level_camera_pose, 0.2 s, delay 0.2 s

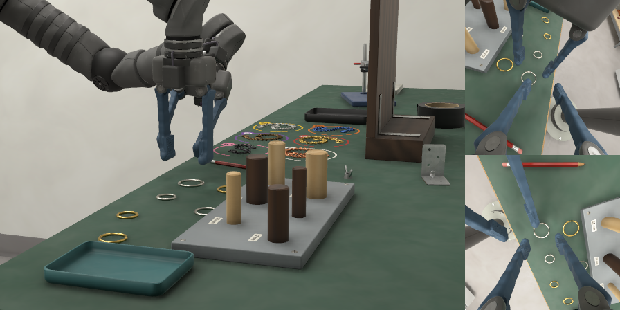R -79 272 1281, 1 100 3, 89 0 -45, 57. L -92 270 1346, -27 69 -67, -96 -16 23, 50. Camera 332, 0 21 98, 100 0 0
R480568570501600503589500455057 L477567587473569433404484523050

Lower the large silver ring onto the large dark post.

R482573576501600505595500470057 L476571581469565431405488530050
